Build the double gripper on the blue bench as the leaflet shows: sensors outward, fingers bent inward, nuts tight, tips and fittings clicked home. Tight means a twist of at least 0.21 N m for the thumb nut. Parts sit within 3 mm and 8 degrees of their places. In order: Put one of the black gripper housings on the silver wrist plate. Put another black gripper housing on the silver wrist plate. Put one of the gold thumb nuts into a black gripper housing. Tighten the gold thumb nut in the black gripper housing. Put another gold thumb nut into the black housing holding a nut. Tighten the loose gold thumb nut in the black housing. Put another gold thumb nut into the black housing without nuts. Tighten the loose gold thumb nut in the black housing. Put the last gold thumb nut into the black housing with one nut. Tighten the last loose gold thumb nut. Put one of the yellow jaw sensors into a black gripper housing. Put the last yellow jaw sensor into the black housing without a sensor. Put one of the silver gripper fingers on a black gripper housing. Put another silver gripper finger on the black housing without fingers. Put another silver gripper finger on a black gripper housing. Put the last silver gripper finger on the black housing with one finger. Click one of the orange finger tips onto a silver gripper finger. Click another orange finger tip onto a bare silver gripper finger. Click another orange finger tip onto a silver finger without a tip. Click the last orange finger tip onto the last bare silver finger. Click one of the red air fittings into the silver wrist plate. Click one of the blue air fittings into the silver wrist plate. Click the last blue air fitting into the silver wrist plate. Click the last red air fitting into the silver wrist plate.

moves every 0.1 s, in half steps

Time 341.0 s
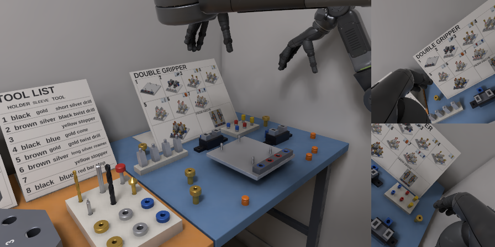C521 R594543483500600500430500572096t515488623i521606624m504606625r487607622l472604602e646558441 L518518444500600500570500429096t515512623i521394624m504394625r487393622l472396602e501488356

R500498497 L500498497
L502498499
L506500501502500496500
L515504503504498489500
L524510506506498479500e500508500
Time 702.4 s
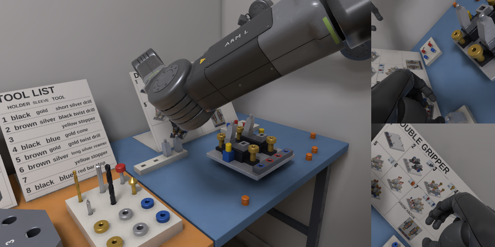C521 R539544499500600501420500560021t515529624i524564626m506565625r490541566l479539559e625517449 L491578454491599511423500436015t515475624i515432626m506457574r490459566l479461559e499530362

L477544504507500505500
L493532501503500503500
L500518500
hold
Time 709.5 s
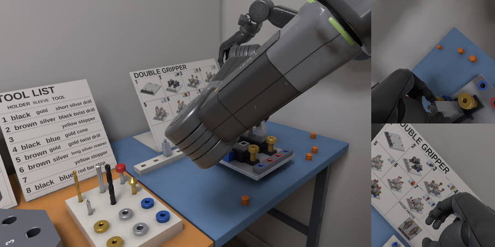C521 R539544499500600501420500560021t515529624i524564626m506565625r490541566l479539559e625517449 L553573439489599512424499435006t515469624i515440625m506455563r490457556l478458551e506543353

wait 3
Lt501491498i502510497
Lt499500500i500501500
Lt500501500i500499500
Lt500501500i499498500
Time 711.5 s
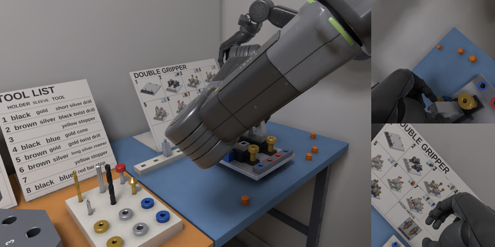C521 R539544499500600501420500560021t515529624i524564626m506565625r490541566l479539559e625517449 L554573439489599512424499435013t515473624i515433626m506458573r490459565l479460558e506543353

Ll500500502
Lr500501501
L502500499
Ll501500501
Lm500500501
hold
L502494499t500502500i500499500
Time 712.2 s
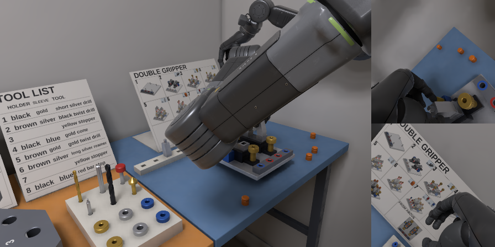C521 R539544499500600501420500560021t515529624i524564626m506565625r490541566l479539559e625517449 L553574439489599512424499435013t515473624i515433626m506457574r490460566l479461560e506543353

L503478497
L499458498
L487436500
L470430501
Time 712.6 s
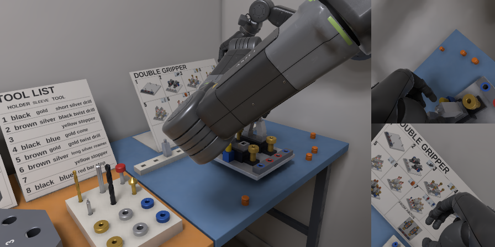C521 R539544499500600501420500560021t515529624i524564626m506565625r490541566l479539559e625517449 L553567439489599512424499435015t515475624i516432626m506457574r490460566l479461560e504541354

L433438507
L397462510
L370490512500500500500
L362512513
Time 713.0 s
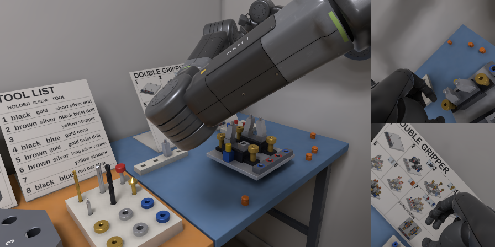C521 R539544499500600501420500560021t515529624i524564626m506565625r490541566l479539559e625517449 L535559441489599512424500435015t515475624i516432626m506457574r490460566l479461560e497534352

L362530513501502502500
L362540513
L368546513
L371550514
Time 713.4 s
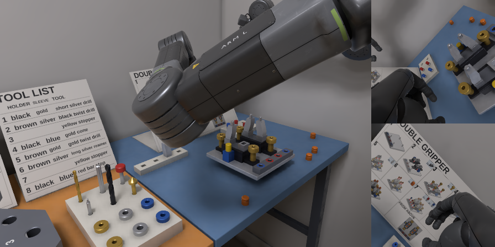C521 R539544499500600501420500560021t515529624i524564626m506565625r490541566l479539559e625517449 L507566444489599512424500436015t515475624i516432626m506457574r490460566l479461560e494531349

L375556513501500502500
L384560511
L408554509
L437546506501502502500
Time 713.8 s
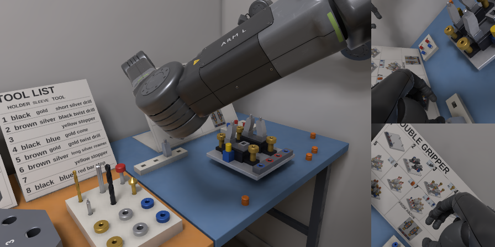C521 R539544499500600501420500560021t515529624i524564626m506565625r490541566l479539559e625517449 L484578446490599513424500436015t515475624i516432626m506457574r490460566l479461560e495530355

L470534501
L492524499
L503510500
hold
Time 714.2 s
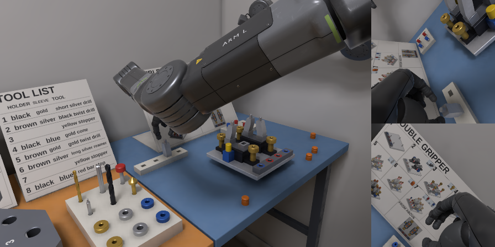C521 R539544499500600501420500560021t515529624i524564626m506565625r490541566l479539559e625517449 L480583447490599513423500436015t515475624i516432626m506457574r490460566l479461560e497530358

hold
hold
L503508500
L504520502
L504532502501498502500
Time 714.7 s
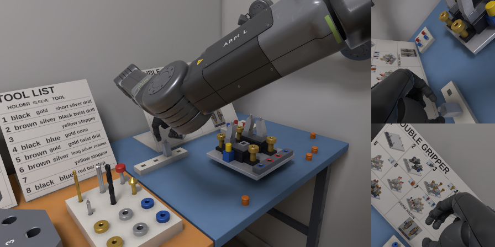C521 R539544499500600501420500560021t515529624i524564626m506565625r490541566l479539559e625517449 L480586447489599513423500436015t515475624i516432626m506457574r490460566l479461560e498530359

L504532502
L504526499
L504516499
L502508499
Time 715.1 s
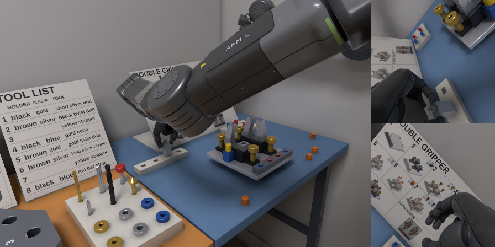C521 R539544499500600501420500560021t515529624i524564626m506565625r490541566l479539559e625517449 L480591447489598514423500436015t515475624i516432626m506457574r490460566l479461560e499532360

hold
hold
Lt500497500i499504500
Lt500495500i500506500
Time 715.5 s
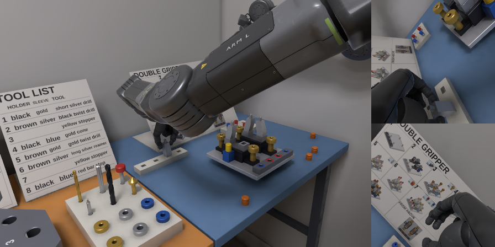C521 R539544499500600501420500560021t515529624i524564626m506565625r490541566l479539559e625517449 L480592447489598514423500436013t515473624i515434626m506457574r490460566l479461560e499532360

Lt500495500i500507500
Lt500495500i501507500
Lt500501500
Lt500493498i501509497m500500499r500500499l500500499
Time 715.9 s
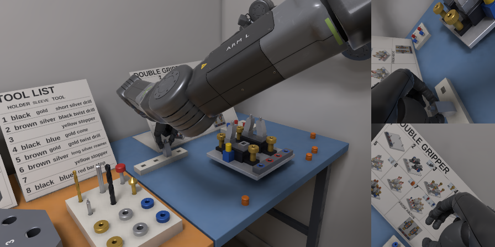C521 R539544499500600501420500560021t515529624i524564626m506565625r490541566l479539559e625517449 L480592447489598514423500436009t515472625i516439626m506457574r490460566l479461560e499532360

Lt501485495i502515494m500500497r500500497l500500497
Lt502478493i503519492
Lm500500497r500500497l501500497
Li503519492m500500497r500500497
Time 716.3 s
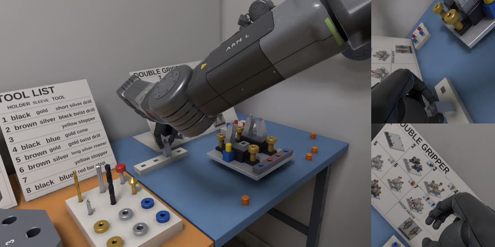C521 R539544499500600501420500560021t515529624i524564626m506565625r490541566l479539559e625517449 L480592447489598514424500436006t515470624i516441625m507457571r490460562l479460556e499532360

Lm500500497l501499498
Lm500500497r500500497l500500498
hold
Lm500500497r500499497l500500498
hold
Lm500500497r500499498l500499498
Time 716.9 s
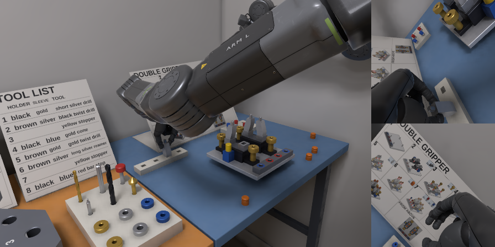C521 R539544499500600501420500560021t515529624i524564626m506565625r490541566l479539559e625517449 L480592447489598514424500436006t515470624i516441625m507456566r490459558l479460553e499532360

L504494499
Lm500499498r500499499l500499499
hold
hold
L503474497i503519493m500499499r499499499l500499499
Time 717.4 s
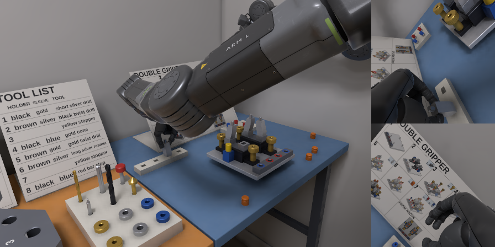C521 R539544499500600501420500560021t515529624i524564626m506565625r490541566l479539559e625517449 L480592447489598514423500436007t515470624i516441625m507455564r490458557l478459551e499532360

L506448498
L518418493
L537402485
L562392474
